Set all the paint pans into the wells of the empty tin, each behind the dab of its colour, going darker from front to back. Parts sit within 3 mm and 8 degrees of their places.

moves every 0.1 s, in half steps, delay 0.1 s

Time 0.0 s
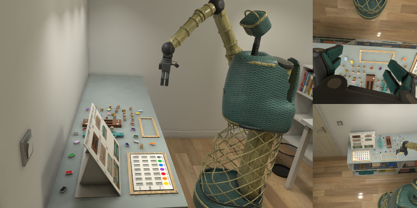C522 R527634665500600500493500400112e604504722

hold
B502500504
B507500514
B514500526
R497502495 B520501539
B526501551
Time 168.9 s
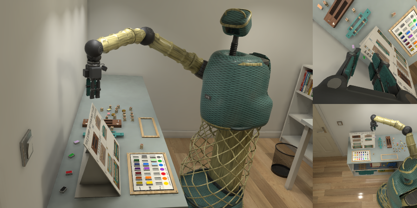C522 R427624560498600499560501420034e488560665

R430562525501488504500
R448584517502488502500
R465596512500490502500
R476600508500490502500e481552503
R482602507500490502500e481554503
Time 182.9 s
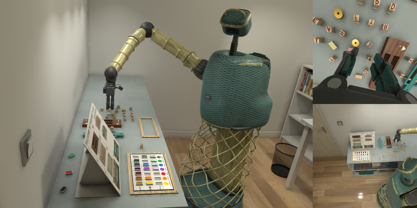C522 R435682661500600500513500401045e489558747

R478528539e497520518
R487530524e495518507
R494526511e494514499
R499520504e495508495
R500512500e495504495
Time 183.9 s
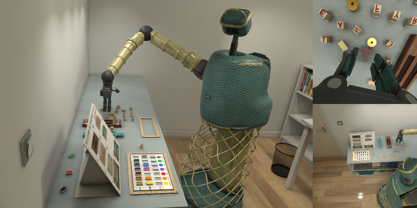C522 R429691671500600499512499401045e487565752

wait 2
R502512498502502500493
R504526499
R504532499500502500500
R502530500
R500520500
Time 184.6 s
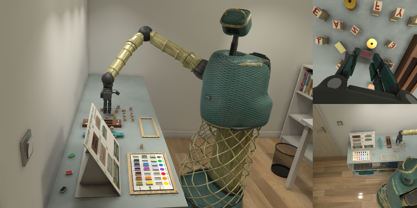C522 R430696671500600500511500401038e486566749

R500510500
hold
hold
R502498498500500500462
hold
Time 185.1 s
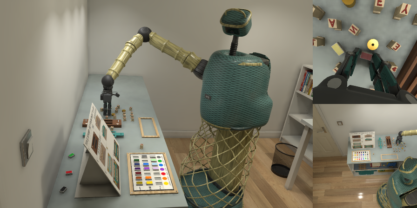C522 R430699671500600500511500401038e485567748

hold
R500500500
hold
hold
R502492500e502502509
R502484500
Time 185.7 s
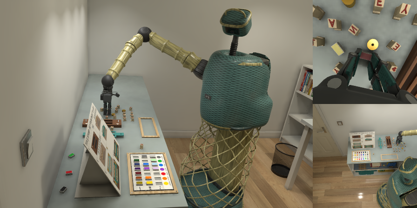C522 R430699671500600500511500401029e485567748

R500474498
R501466496
R505452493
R511442484500498500500e515476509
R524446458500488500500e508476491
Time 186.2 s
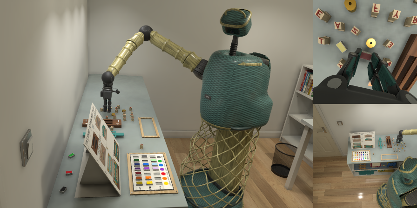C522 R430691671500600500511500401029e487563751

R535456433502480500500e500474467
R545470413502476500500e493476450
R553482402500472498500e489482439
R556490395498470498500e485486428
R559496391498470500500e484490424
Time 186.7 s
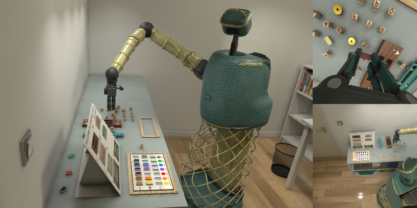C522 R440680652500600501529501404029e487557741

R560500387500470500500e485494418
R560500385500470500500e486498414
R560498385498470500500e490498413
R560498387498468500500e492498411
R560498387498468500500e495502409
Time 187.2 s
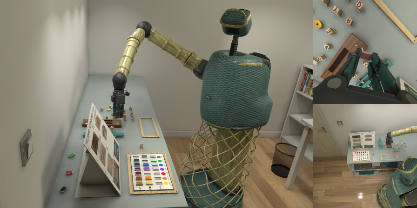C522 R457680621500600501555501417029e484554717

R560500387498470500500e497506410
R560500387498470500500e499510408
R562500388498468500500e501512407
R560498387498468500500e506514405
R562500388500468500500e510518404
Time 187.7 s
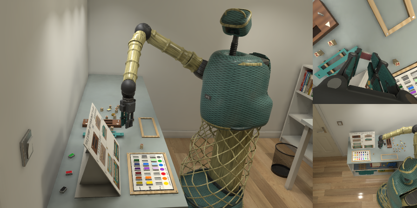C522 R474680590500600501578500437029e483556690

R560500387500470500500e512522405
R560500385498470500500e516522403
R560498387498468500500e520524406
R562498386498468500500e524528405
R560500387498470500500e528530406
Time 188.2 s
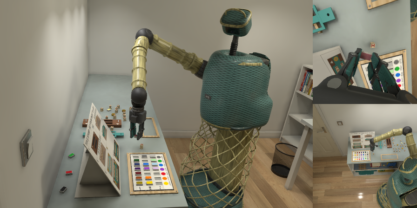C522 R491680559500600501593500463029e488562663

R560500387498470502500e532532406
R557500393498470502500e533536411
R556500395498470500500e537536413
R553506402500472500500e540538418
R548512407498474502500e541540420
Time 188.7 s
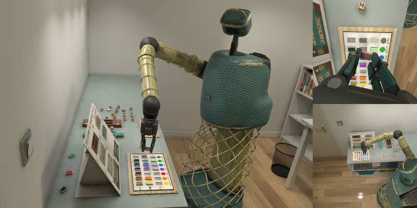C522 R508680529501600501600499491029e497572638

R542522418498478502500e537544432
R535528431498480500500e533544441
R526538450498482500500e525544454
R516542466498488502500e516540466
R507540483500494502500
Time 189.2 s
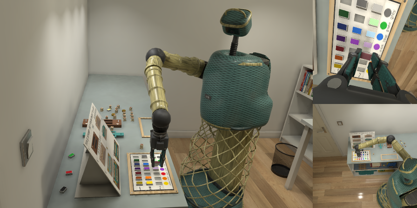C522 R519687508501600501599499513029e507584619

R501532494
R500524500
R500516502
R500508502
R500504500
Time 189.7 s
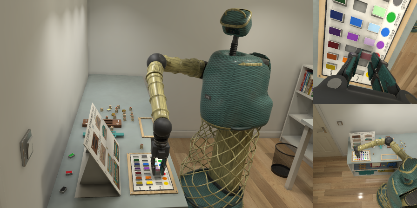C522 R520695506500600501599500515029e509589616

hold
hold
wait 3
R500504500498498500500
R500508502
R500510502500500502500
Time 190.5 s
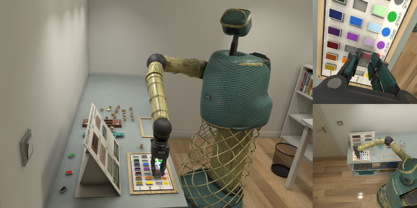C522 R520696506500600500599500516029e509590616

R500510500
R502510500
R500512500
hold
hold
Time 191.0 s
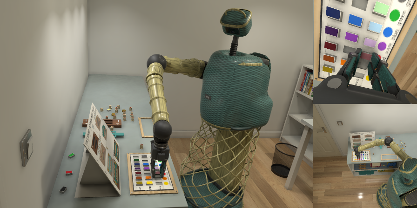C522 R520698506499600500599501516029e509591615

R500506500500500500510
R500506500500500500505
hold
hold
hold
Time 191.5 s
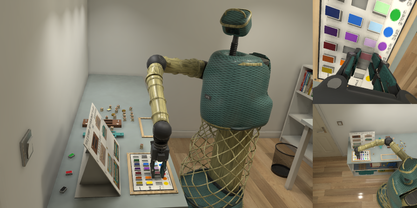C522 R520699506500600500599500516034e509591615

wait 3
R500494500
R500484502e495496505
R500470502
R499460506
R495450517
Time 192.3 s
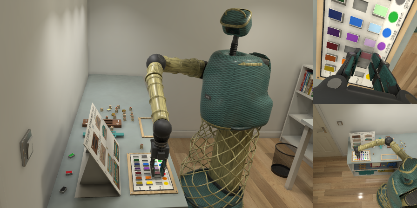C522 R520695506499600500599500516034e508590616

R488444532
R476446554e467454555
R466456573e456458571
R457472588e452460581
R453484597e453462587
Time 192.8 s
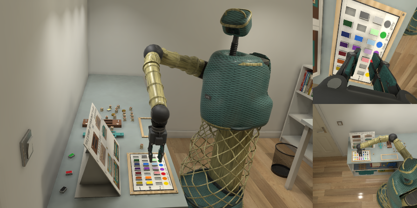C522 R515682518499600500599501516034e502578628

R443494599e453472589
R433498597e454482591
R429500597e457488590
R427502598e460490592
R424500600e464492595
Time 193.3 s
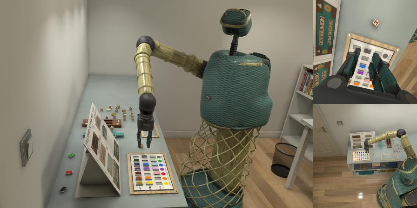C522 R498680544499600500599501516034e489570653

R424500600e467494598
R420500601e471496598
R422500601e476498597
R422502603500502500500e480500598
R422500601e482504596
